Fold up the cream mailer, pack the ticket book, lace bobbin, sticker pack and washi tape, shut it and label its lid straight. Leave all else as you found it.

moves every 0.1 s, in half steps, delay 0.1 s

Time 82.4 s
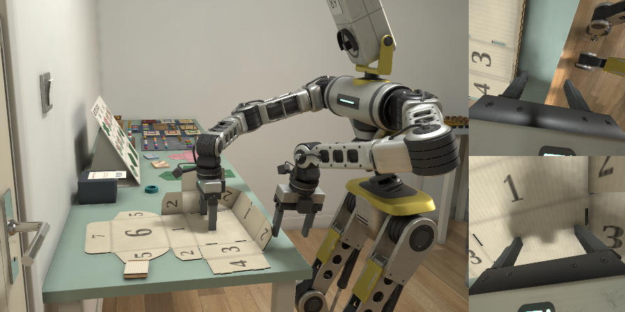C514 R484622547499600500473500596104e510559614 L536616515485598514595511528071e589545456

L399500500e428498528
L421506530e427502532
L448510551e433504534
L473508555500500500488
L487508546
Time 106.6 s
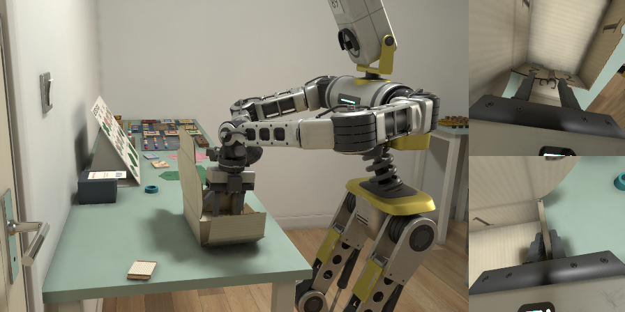C514 R476617566434575493472484594017e508560639 L497606514493600498595507531046e559541474

R493546502512504501507
R493544502510504503513
R494544501
R494538498503502502500
hold
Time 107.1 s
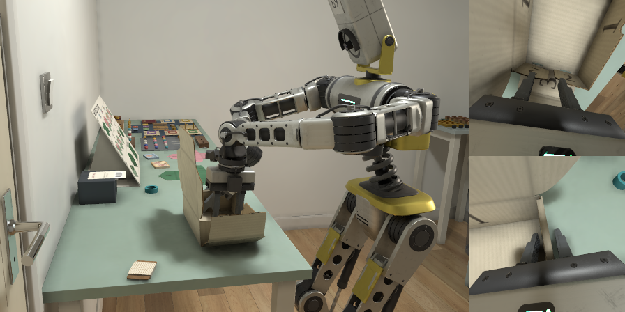C514 R476618566435576496471480594031e508560638 L497606514493600498595507531046e559541474

R492534497499504504500
R491524498496504505500
R492516497495504504500
R491514498
hold
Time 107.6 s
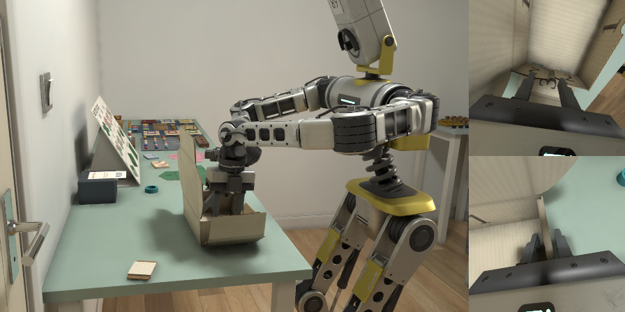C514 R476618566436577494472484594031e508560639 L497606514493600498595507531046e559541474

hold
hold
R493524500e500504493 L504488498501494488506
R493528500 L507442500504484485500
L507412498505462491492
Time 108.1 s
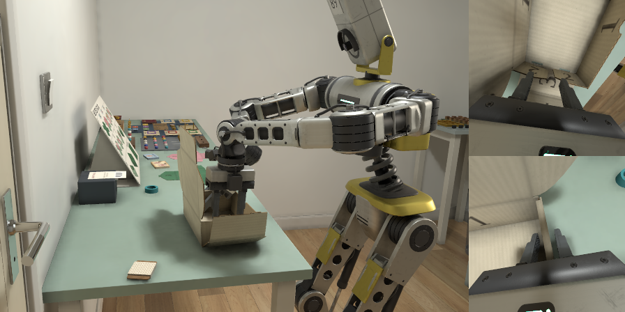C514 R476618566436576494472483595031e508560639 L498601514499600499593502536052e558539474

L509418485502442497484e514454488
R493526500 L512442471501430498500e522464481
R493526500 L511460463498428499494
L506480459498428499500
L501494456501430498495
